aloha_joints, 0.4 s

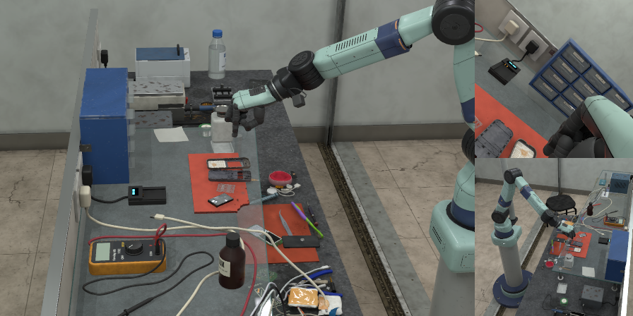R joints -94 24 -28 99 82 22 -89, 160 615 105, 7 30 -95, -4 95 30, 0, tips 21 44 82, 17 50 125, 6 44 74, -10 40 67, -23 39 60. Camera -1597 828 1022, 87 -11 -49, -11 -99 3
[-1.636, 0.420, -0.482, 1.731, 1.438, 0.391, -1.558, 0.00, 0.021, 0.044, 0.082, 0.017, 0.050, 0.125, 0.006, 0.044, 0.074, -0.010, 0.040, 0.067, -0.023, 0.039, 0.060]

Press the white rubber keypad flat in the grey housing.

[-1.636, 0.420, -0.482, 1.731, 1.438, 0.391, -1.558, 0.70, 0.015, -0.010, 0.124, 0.015, 0.106, 0.124, 0.007, 0.044, 0.075, -0.010, 0.040, 0.066, -0.022, 0.039, 0.060]
